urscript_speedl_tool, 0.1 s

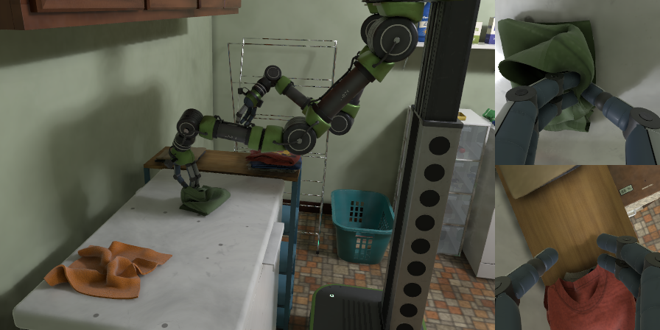R -19 475 1741, -42 91 8, 49 15 86, 40, tips 0 -29 146, 12 28 147, -12 28 147. L -188 586 1304, 20 98 -5, -83 20 53, 0, tips 0 12 144, 12 -4 146, -12 -5 146. Base. Camera 1496, 1 36 93, 100 -2 0

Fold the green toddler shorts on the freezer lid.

speedl(in_tool([0.000, 0.000, 0.000, 0.00, 0.00, 0.00]), a=5) # right
rq_move(174) # right
set_thumb([0.000, 0.000, 0.000]) # right
set_index([0.000, 0.000, 0.000]) # right
set_middle([0.000, 0.000, 0.000]) # right
speedl(in_tool([0.000, 0.000, 0.000, 0.00, 0.00, 0.00]), a=5) # left
rq_move(206) # left
set_thumb([0.000, 0.089, 0.019]) # left
set_index([0.000, -0.100, 0.013]) # left
set_middle([0.000, -0.094, 0.014]) # left
set_base([0.000, 0.000, 0.00])
